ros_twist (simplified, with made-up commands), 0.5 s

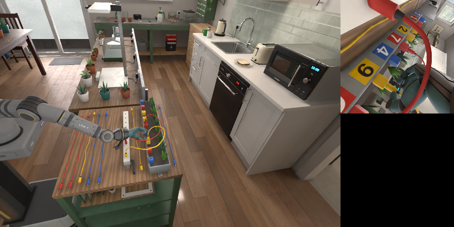R 767 -125 909, 86 -41 -31, 44 90 3, 12, tips 14 22 90, 14 57 92, 5 36 63. Base. Camera 696 -763 1595, 22 75 -63, 97 -24 6

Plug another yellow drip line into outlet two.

twist: {linear: {x: -0.089, y: 0.135, z: 0.035}, angular: {x: 0.68, y: 0.46, z: -0.36}}
gripper: {position: 0.012}
thumb: {thumb_x: 0.000, thumb_y: 0.000, thumb_z: 0.000}
index: {index_x: 0.000, index_y: 0.000, index_z: 0.000}
middle: {middle_x: 0.000, middle_y: 0.000, middle_z: 0.000}
cmd_vel: {linear: {x: 0.000, y: 0.000}, angular: {z: 0.000}}
